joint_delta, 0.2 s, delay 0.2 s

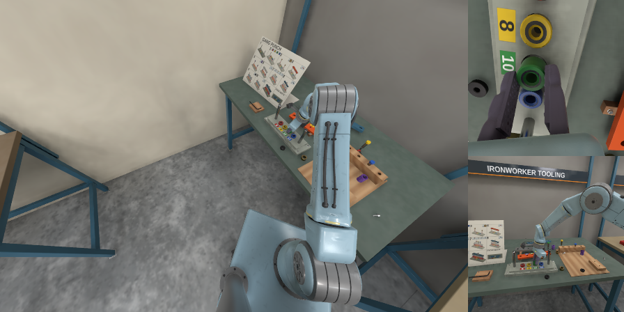R joints -16 57 -16 77 24 54 78, 693 126 52, 9 24 -97, 93 -36 0, 27. Torso joints 581. Camera 5 210 699, 51 20 -84, 36 -93 0

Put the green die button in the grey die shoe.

R500514502498508485500474
